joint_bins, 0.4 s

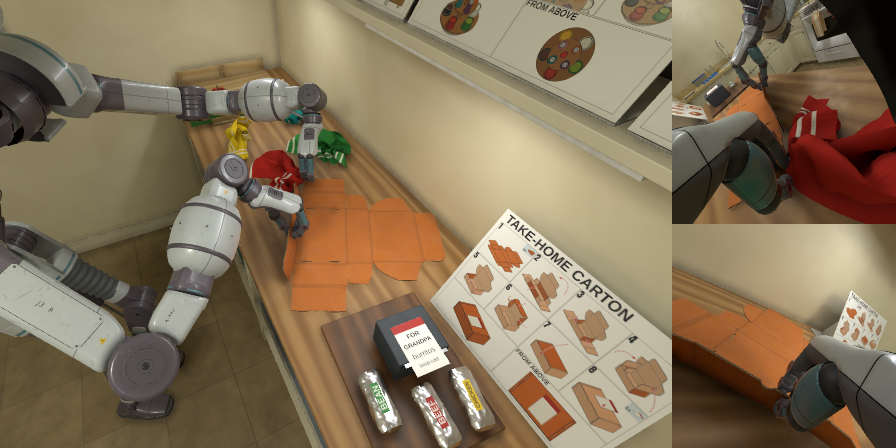R joints 74 24 -63 116 14 -101 70, 679 32 917, 12 -2 -99, 99 -10 12, 0, tips 23 48 152, 31 65 154, 6 66 152. L joints 69 48 -35 80 95 -91 -75, 724 348 882, 1 -2 -100, 6 100 -1, 14, tips 23 -49 148, 29 -81 152, 6 -85 152. Torso joints 461. Base. Camera 748 -695 1659, 5 71 -70, 100 -6 2

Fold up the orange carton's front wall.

128 128 128 128 128 128 128 0 128 128 128 128 128 128 128 128 128 128 129 128 127 128 127 126 0 128 121 126 128 136 126 128 135 127 128 128 128 128
